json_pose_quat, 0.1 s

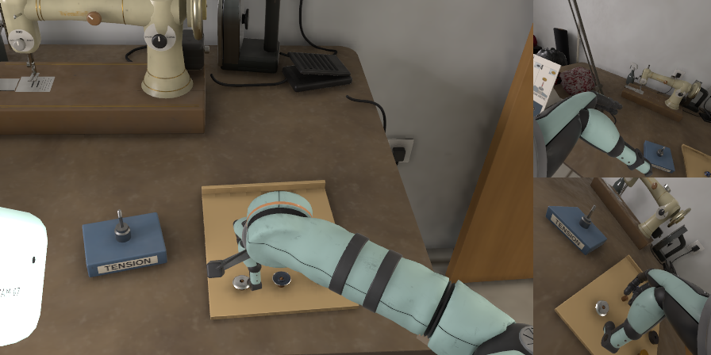R 554 -269 823, 2 0 -100, 99 10 3, 32, tips 13 7 96, 13 66 91, 5 37 62. L 479 81 1089, 48 -67 -57, -77 -64 10, 81, tips 13 10 103, 18 -89 104, 3 -89 105. Base. Camera -40 -180 1511, 75 -14 -65, -15 -99 4
{"right": {"position": [0.554, -0.269, 0.823], "rotation": [0.008, 0.671, 0.741, 0.010], "gripper": 0.032, "thumb": [0.013, 0.007, 0.096], "index": [0.013, 0.066, 0.091], "middle": [0.005, 0.037, 0.062]}, "left": {"position": [0.479, 0.081, 1.089], "rotation": [0.236, 0.812, -0.355, 0.399], "gripper": 0.081, "thumb": [0.013, 0.010, 0.103], "index": [0.018, -0.089, 0.104], "middle": [0.003, -0.089, 0.105]}, "base": [0.000, 0.000, 0.000]}

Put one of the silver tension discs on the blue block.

{"right": {"position": [0.554, -0.269, 0.804], "rotation": [-0.002, 0.672, 0.741, -0.001], "gripper": 0.027, "thumb": [0.013, 0.009, 0.095], "index": [0.014, 0.063, 0.090]}, "left": {"position": [0.478, 0.081, 1.089], "rotation": [0.237, 0.812, -0.356, 0.398]}}
